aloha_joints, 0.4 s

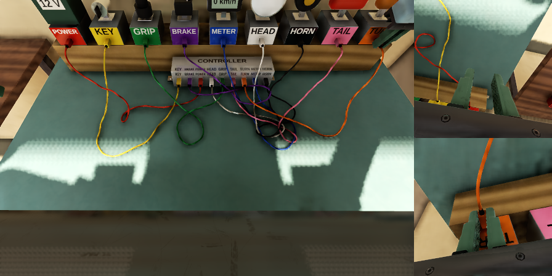R joints 116 45 -80 46 83 -77 0, 693 -489 123, 30 0 -95, -2 100 0, 11. L joints 113 83 -65 124 88 -91 40, 437 403 201, 32 -1 -95, 1 100 -1, 27. Torso joints 375. Base. Head 0 60. Camera 187 1 461, 50 0 -87, 0 -100 0
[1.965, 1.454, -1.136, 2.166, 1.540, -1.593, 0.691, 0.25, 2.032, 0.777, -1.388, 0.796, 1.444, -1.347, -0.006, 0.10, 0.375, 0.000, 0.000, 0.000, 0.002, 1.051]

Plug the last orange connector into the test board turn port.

[1.963, 1.442, -1.139, 2.154, 1.535, -1.595, 0.690, 0.25, 2.035, 0.746, -1.401, 0.741, 1.448, -1.296, -0.021, 0.00, 0.375, 0.000, 0.000, 0.000, 0.003, 1.051]
